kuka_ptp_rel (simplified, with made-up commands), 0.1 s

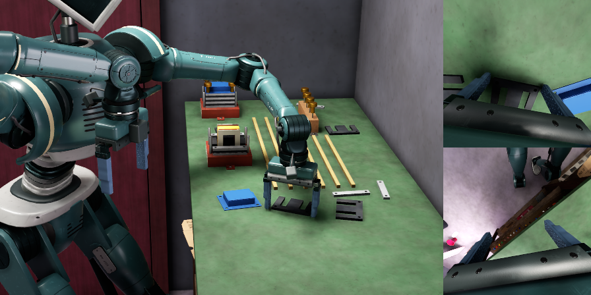R joints -20 133 42 134 -50 73 -119, 291 -198 1051, 0 0 -100, 0 100 0, 110. L joints 74 49 -89 97 -102 81 -37, 470 240 814, 0 0 -100, -100 -8 0, 107. Torso joints 357. Base. Camera 986 -1203 1623, -40 83 -39, 90 44 0

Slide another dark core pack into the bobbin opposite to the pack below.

L: PTP_REL {A1 -0.09, A2 0.20, A3 0.06, A4 0.26, A5 -0.06, A6 -0.25, A7 0.06}
L: GRIP(82.5)
